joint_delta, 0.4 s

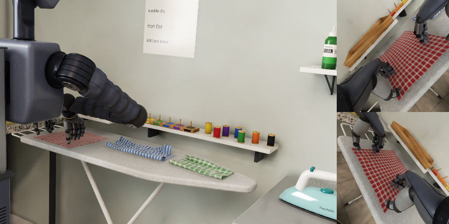R joints 57 13 -93 116 -162 85 -104, 390 91 911, 5 3 -100, 89 44 6, 43, tips 15 18 124, 21 76 125, 4 76 125, -12 77 122, -27 79 109. L joints 42 81 -75 132 27 -42 57, 406 274 912, 5 -2 -100, -95 31 -5, 44, tips 15 -18 124, 21 -76 125, 4 -77 126, -13 -77 122, -28 -79 109. Torso joints 760. Base. Camera -926 -1122 1403, 86 47 -19, 49 -87 7

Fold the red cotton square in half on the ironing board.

R488503482478482470502501t500499500i500500500m500500500r500500500l500501500 L477482492477459513520501t500501500i500501500m500501500r500500500l500500500 B500500500
